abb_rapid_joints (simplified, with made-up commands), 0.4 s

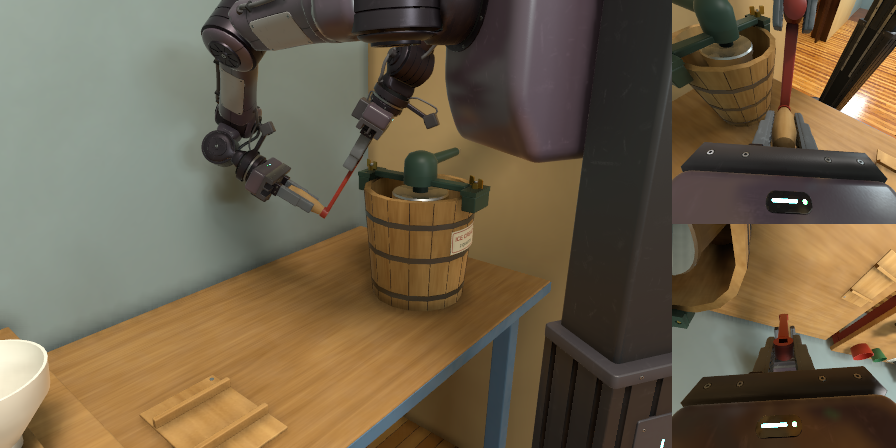R joints 96 7 -101 102 -53 -13 122, 431 165 337, 25 45 -86, -87 49 0, 24. L joints 86 31 -135 47 -72 86 157, 475 243 249, -43 -75 -50, -87 49 0, 27. Torso joints 791. Base. Camera -525 472 573, 90 -26 -34, -28 -96 -2
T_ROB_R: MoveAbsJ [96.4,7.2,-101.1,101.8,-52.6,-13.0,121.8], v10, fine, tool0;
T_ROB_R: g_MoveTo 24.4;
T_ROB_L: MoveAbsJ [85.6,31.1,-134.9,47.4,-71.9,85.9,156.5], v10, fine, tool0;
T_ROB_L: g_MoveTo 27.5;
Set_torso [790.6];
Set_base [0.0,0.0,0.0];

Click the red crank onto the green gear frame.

T_ROB_R: g_MoveTo 11.6;
T_ROB_L: MoveAbsJ [85.6,31.1,-135.0,47.4,-71.9,86.0,156.5], v10, fine, tool0;
T_ROB_L: g_MoveTo 52.5;
Set_base [0.0,0.1,0.0];
